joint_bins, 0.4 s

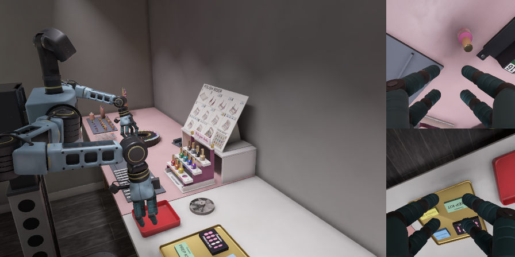R joints 82 126 -88 127 -91 77 112, 264 -504 940, 12 -4 -99, 34 94 0, 28, tips 19 -22 131, 19 22 131, -19 22 131, -19 -22 131. L joints 75 92 -91 117 -90 61 63, 400 359 870, 16 -21 -96, 78 63 -1, 26, tips 18 21 131, 19 -21 131, -19 -21 131, -19 21 131. Torso joints 683. Base. Camera 108 -1176 1458, 39 86 -33, 91 -42 -1

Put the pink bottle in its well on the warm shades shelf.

128 128 128 128 128 128 128 63 128 128 128 128 128 128 128 128 128 128 128 128 120 134 125 110 140 120 91 59 128 128 128 128 128 128 128 128 128 128 128 128 128 128 128 128
